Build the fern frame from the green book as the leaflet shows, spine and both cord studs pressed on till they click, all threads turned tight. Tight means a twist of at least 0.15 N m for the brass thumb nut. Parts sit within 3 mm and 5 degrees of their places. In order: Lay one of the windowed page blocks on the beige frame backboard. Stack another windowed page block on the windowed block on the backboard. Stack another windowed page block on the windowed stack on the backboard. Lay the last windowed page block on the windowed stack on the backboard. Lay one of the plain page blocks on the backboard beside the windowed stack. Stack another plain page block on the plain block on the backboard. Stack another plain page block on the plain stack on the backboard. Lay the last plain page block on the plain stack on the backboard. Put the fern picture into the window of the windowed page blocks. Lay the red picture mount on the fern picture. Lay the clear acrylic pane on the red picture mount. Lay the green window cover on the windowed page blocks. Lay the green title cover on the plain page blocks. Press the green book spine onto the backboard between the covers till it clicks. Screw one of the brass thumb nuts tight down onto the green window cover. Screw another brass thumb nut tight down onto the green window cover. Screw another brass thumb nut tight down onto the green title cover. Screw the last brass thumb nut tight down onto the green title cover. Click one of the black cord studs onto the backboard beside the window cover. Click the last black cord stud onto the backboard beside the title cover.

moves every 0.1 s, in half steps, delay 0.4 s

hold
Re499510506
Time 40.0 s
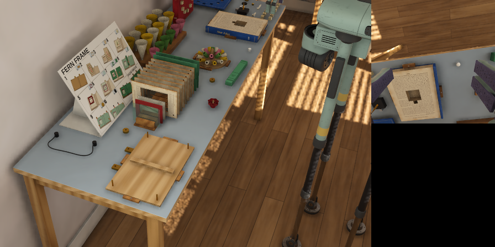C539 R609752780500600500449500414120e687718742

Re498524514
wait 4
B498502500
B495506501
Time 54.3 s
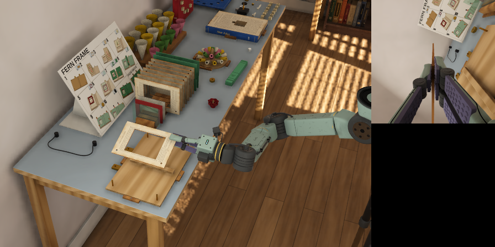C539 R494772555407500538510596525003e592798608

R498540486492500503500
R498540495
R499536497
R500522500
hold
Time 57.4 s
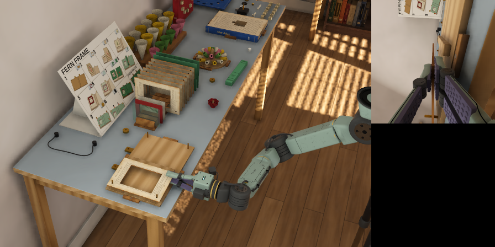C539 R492796543407500537504599510003e595810597

R528500489
R536498486
R538498485500500500504
R539490488
R538478490
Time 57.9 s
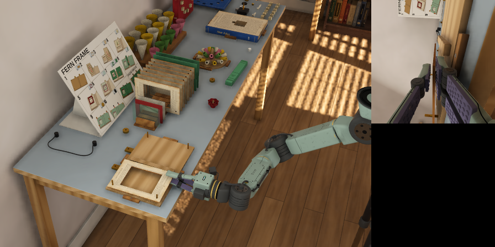C539 R494796542407500537504599510008e595810597

R533460496
R530446501
R522450504
R516464503e490486506
R508482502
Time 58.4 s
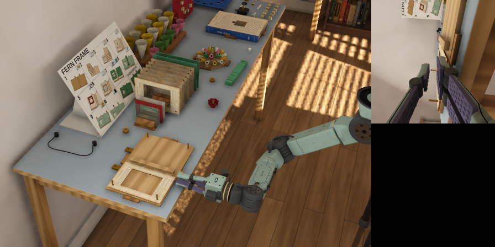C539 R504792539407500537504599510012e597812597

hold
R500500500
hold
R501500503502500501500
R502496519508500497500
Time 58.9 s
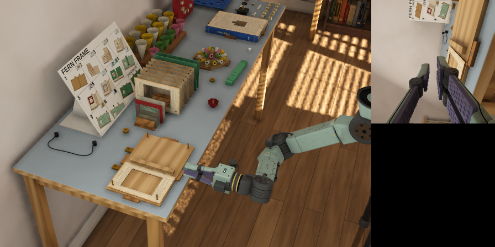C539 R508783540407500537504599510012e595809598

R506492538517500493500
R511484565528500487500
R515480585538500485500
R517478602546500482500e537458598
R517478608549500481500e545446604
R513480611550500480500e554440604
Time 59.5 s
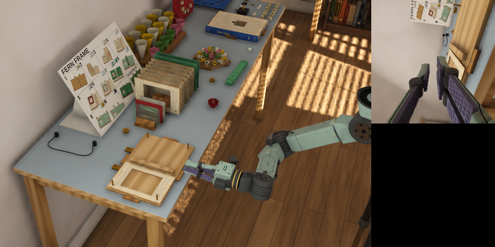C539 R509782545407500537507598518012e598808605

R510482612548502479500e559436598
R507486614547502481500e567430592
R502488616549500481500
R497490621550500480500
R494492617548500479500
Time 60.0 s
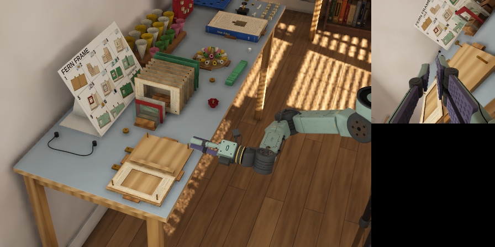C539 R513777569407500537521582553012e608797626

R492496618550500480500
R490498617549500481500
R489496615546500482500
R491496602542500482500
R486498580531502486500
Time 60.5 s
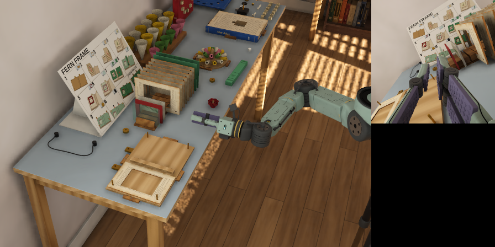C539 R513774603407500537534542584012e631773650

R480498559520502490500
R469498541512500494500e488472501
R462498528
R455500520
R454500518500500500500
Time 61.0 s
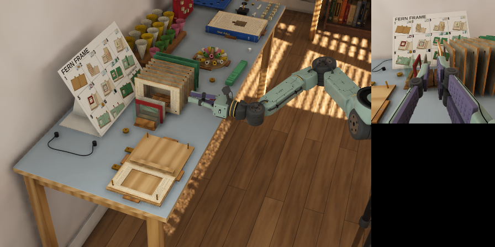C539 R510773629407500537537504593012e641756655

R459500516
R465500512
R479500507
hold
R500500500
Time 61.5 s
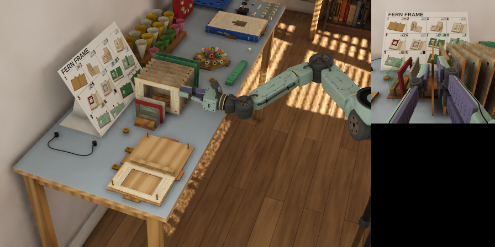C539 R501773635407500537537500593012e636755654

hold
R500500500500500500488
hold
hold
hold
hold
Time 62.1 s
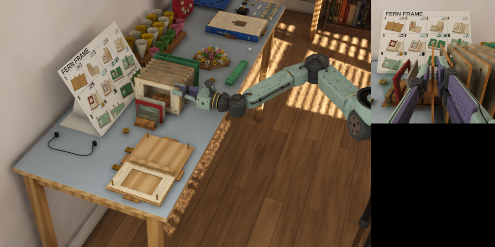C539 R496773637407500537537500593012e633755653

hold
hold
hold
R500496500
R503478499
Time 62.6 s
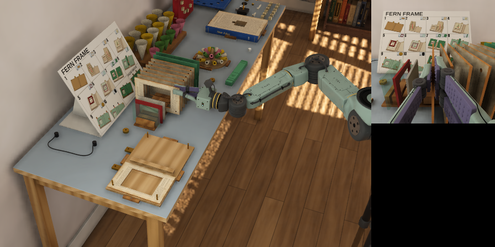C539 R496773637407500537537500593003e633755653

R505452498
R517426493
R530408488
R546408482
R555414478
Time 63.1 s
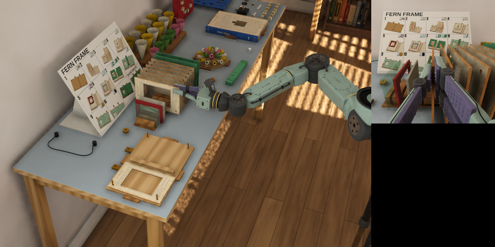C539 R496770637407500537537500593003e633752653

R550438480e538444499
R536456486
R517478493
R504494497
hold
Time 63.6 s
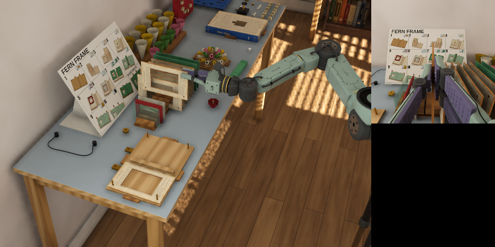C539 R507748633407500537537500593003e643735653

hold
R497502483494500504500
R493504463483500507500
R488506438472500511500
R483508421464500514500
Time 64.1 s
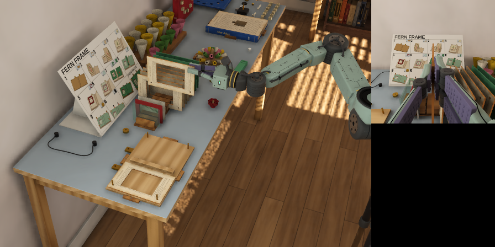C539 R510744631407500537537500593003e644732653

R482512405456500517500
R481512397453500519500
R478512394450500520500
R478512398453500519500e405564454
R480520395453500519500e406564446
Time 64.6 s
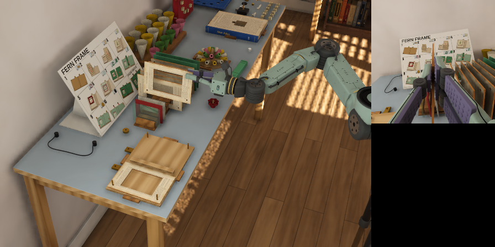C539 R507745620407500537537519591003e635740653

R481524397455500520500
R478536394452500521500
R479548397453500519500
R479562397453500519500
R481570402454500518500e450574420
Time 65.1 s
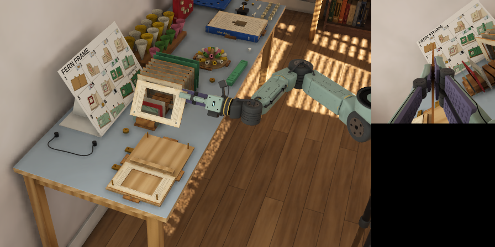C539 R502750590407500537529565571003e607762640

R482578405456498517500
R483580412459498516500
R485580417462500515500
R486570427467500513500
R490554446475500510500
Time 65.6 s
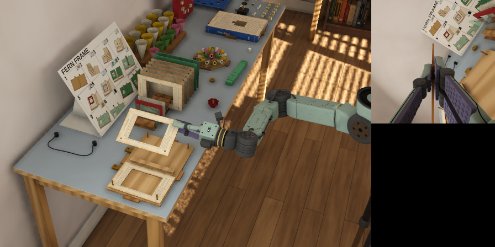C539 R496762566407500538517590540003e593778623

R493542463483498507500
R495538478491498505500
R497538488495500502500e503514490
R498536495497500501500e504510495
R500532500
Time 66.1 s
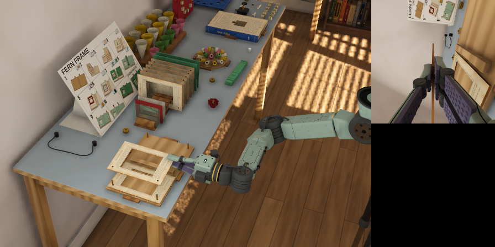C539 R492782546407500538504600508003e588796603

R500520500
R500508500
R500500500
hold
hold
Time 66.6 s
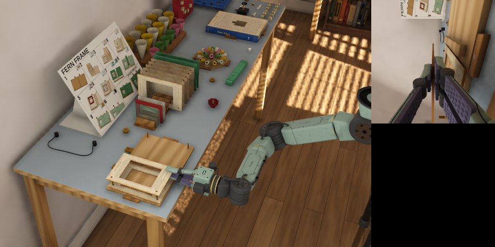C539 R492791543407500537502600505003e589799601

R500500500
R500502500
R500504500
R500506500
R500508500
R500508500
R500506500503500499500
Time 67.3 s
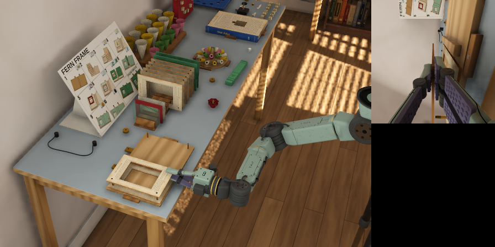C539 R492792543407500537502600505003e589799601

R500504500508500497500
R500504500509500495500
R500504500508500497500
R501504498
hold
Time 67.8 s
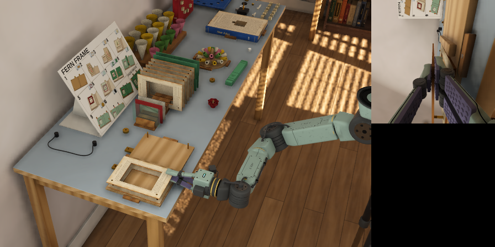C539 R492794543407500537503600506003e589799601

R500500500498500499500
R499498502497500501500
hold
R500500500
hold
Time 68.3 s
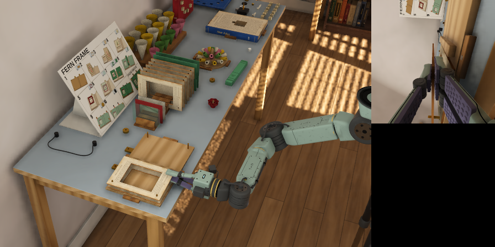C539 R492794543407499537504599511003e589799601

hold
R500500500497500501510
R500500500497500501503
R505500498
R519498493
R530498488
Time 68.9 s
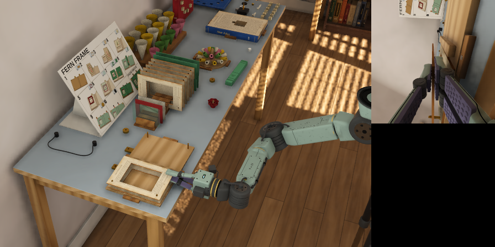C539 R492794543407500537503600509003e589799601

R537498487
R538496485500500500504
R539488488
R537474493
R533456500
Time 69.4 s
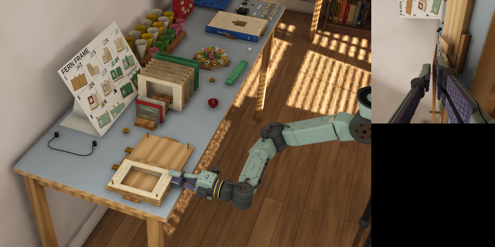C539 R495794542407500537503600508008e590800601

R528446502e491480509
R522452504
R513468504
R506486501
hold
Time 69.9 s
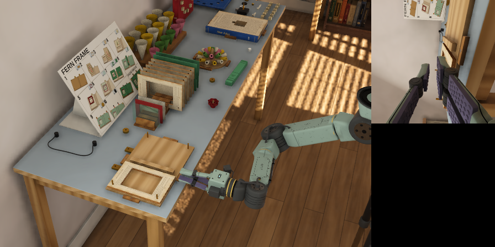C539 R506787540407500537503600508012e590800602

R500500500
hold
R501498507503500499500
R506496525512500494500
R510492549522500491500
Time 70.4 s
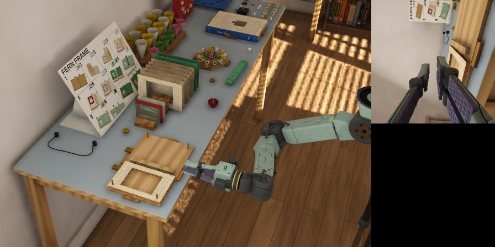C539 R508781540407500537503600508012e590799603

R514488578533500487500
R517484597541500484500e539454594
R520482610546500482500e550440604
R519482616550500480500e561430607
R517484617550500480500e572426599
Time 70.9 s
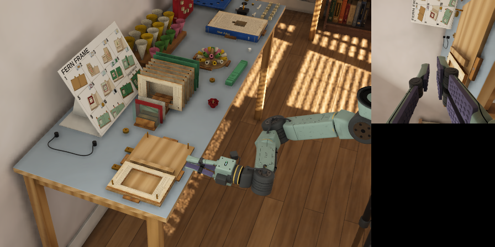C539 R510780547407500537508598519012e592797608

R512486617549502481500e578424591
R507490619549502481500e583416582
R503492623550500480500
R499492626550500480500
R496494627550500480500
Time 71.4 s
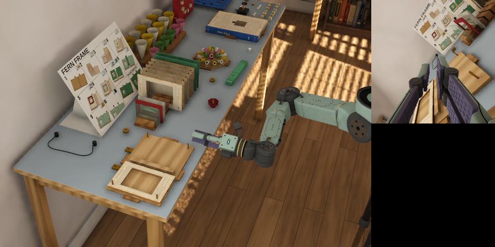C539 R515775580407500537524575561012e611777639

R494496628550502480500
R493496625547502481500e569408522
R493496616544500482500
R492496600539500483500
R488498581530500488500
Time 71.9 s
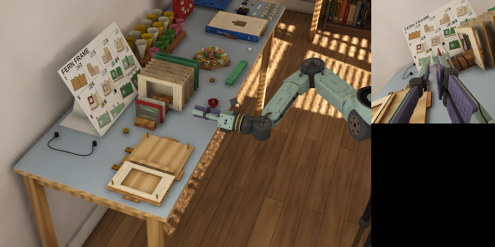C539 R515774612407500537535535587012e633754653

R478500558520500492500
R467500540512500494500
R459498525
R455500520
R456500517
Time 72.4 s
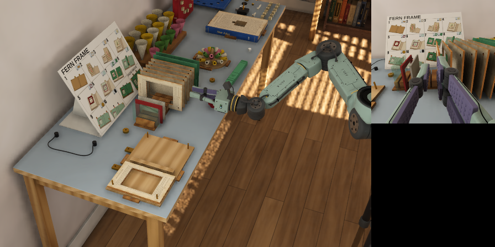C539 R512773637407500537537502593012e642740654

R459500516
R468500511
R484500506
hold
hold
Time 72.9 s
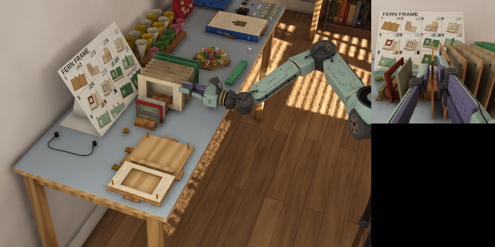C539 R502773642407500537537500593012e637740653

R500500500
hold
hold
hold
R500500500500500500488
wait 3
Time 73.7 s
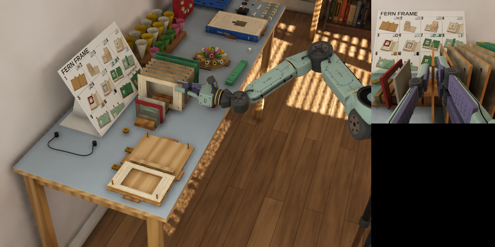C539 R498773643407500537537500593012e634741653

hold
hold
hold
hold
R501492498
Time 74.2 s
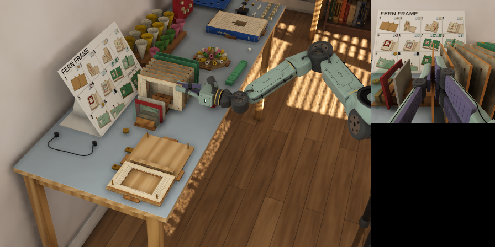C539 R498773643407500537537500593003e634741652

R501470498
R508444497e510452494
R521418493
R536408486
R551410478e555448497
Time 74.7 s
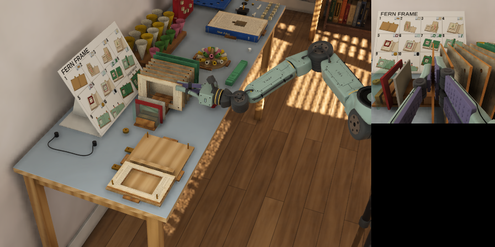C539 R498771643407500537537500593003e634739652

R556422476e559472502
R546442482e548496506
R528462489e532506507
R512484494e513512506
R503496499
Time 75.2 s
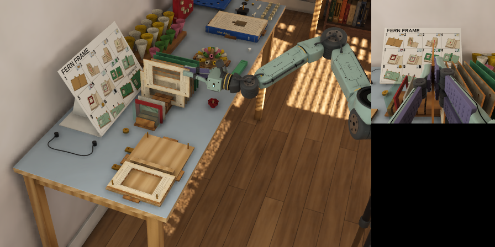C539 R507751639407501537537500593003e642725651

hold
hold
R495502482492500503500
R491504460483500507500
R485506430472500513500
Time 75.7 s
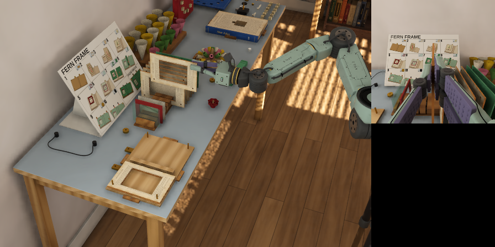C539 R512744637407500537537500593003e649725652

R482508413464500516500
R479510397456500517500
R476512389453500519500
R476512389453500519500e399566474
R475514386450500520500e396564463
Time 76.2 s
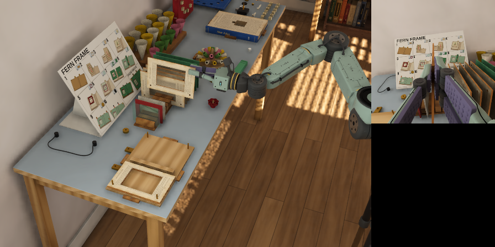C539 R510745627407500537537516592003e644730653

R476518389451500519500
R475528386451500519500
R476540389453500519500
R478548389455500520500
R478558394455500520500
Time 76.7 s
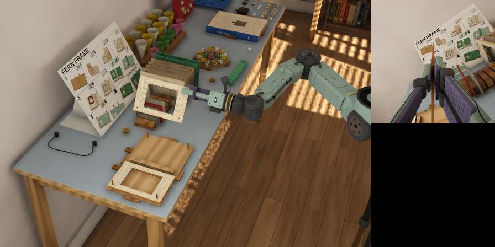C539 R503749596407501537529562572003e614750645

R479568397456500518500e438580417
R478576403458498518500e452576419
R481580406461498517500e461570419
R483576416464500514500
R486568424467500513500
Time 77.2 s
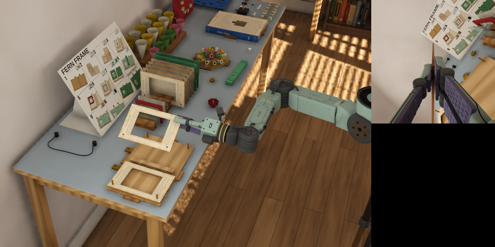C539 R497763568407500538516590540003e593772625

R488554441475498510500
R491544458481498507500
R493538477489498504500
R497536488495500502500
R500536496
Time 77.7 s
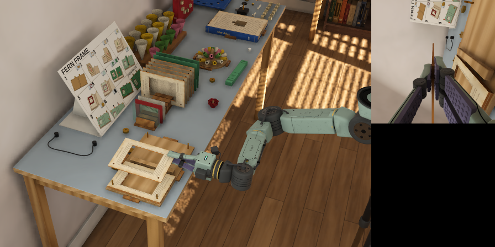C539 R493781547407500538504599510003e586789606

R501532498
R499520502
hold
hold
hold
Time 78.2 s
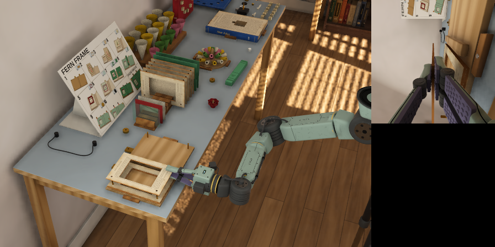C539 R492790543407500537502600505003e586793602

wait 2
R501500498
R501502498499500502500
R501506498
R500508500
R500506500
R500506500
R500504500505500498500
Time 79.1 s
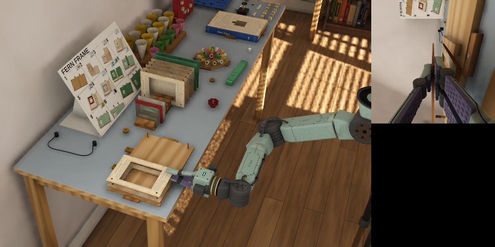C539 R492792543407500537502600505003e587795602

R500502500511500496500e494486504
R500498500513500495500
R499498497512500494500
R499500497509500495500
hold
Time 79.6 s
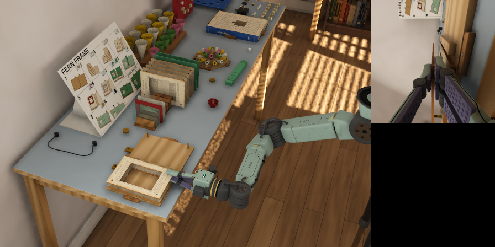C539 R492793543407500537502600506003e587795602

hold
R500500500500500500510
R500500500500500500503
R503500499
R515500496
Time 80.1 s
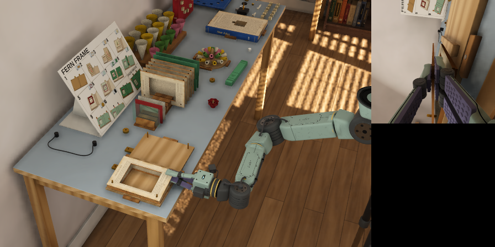C539 R492793543407500537506599515003e586792602

R527500491
R536498486
R539496483499500502504
R539490488
R537480491500500500500
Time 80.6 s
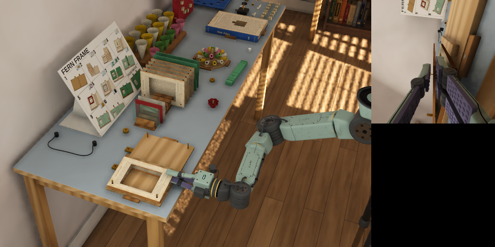C539 R494793542407500537506599515008e586793603

R535462497
R530446501e493478510
R522448504
R514462502
R508482502
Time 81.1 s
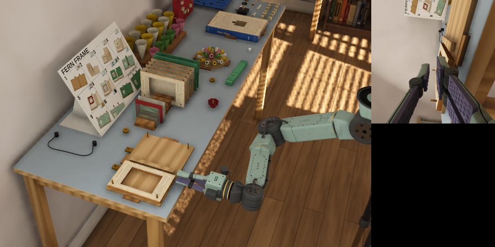C539 R503791539407500537505599515012e587794603

hold
hold
R500500500
R501500503
R506496520508500497500
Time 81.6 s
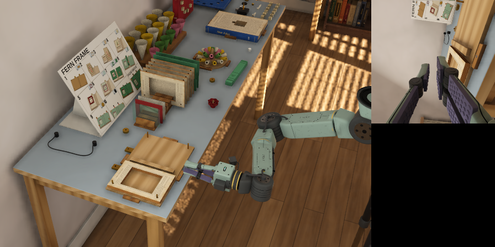C539 R508780540407500537506599514012e586791604

R509494546519500493500
R515488579530500488500
R520488601539500483500e544450597
R524484620544500482500e560434611
R522484624547500481500e573428611
R520486625547502481500e582426602
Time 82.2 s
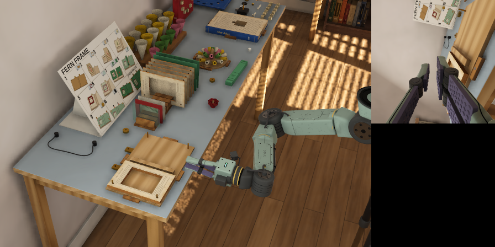C539 R509780546407499537508597523012e588789609

R516488628547502481500e591418593
R512488632549502481500e598408583
R507490632549500481500e602404569
R503494632547500481500e600406555
R500496629544500482500e593408538
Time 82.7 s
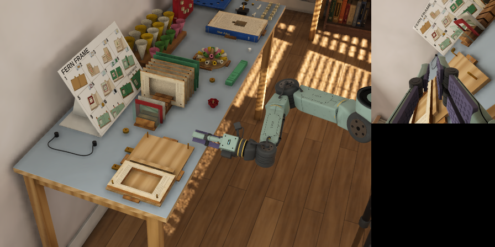C539 R516776581407500537525574563012e609769640

R497496630544502482500
R496496632544502482500
R495496624544500483500
R496496614539500483500
R491498593531500486500
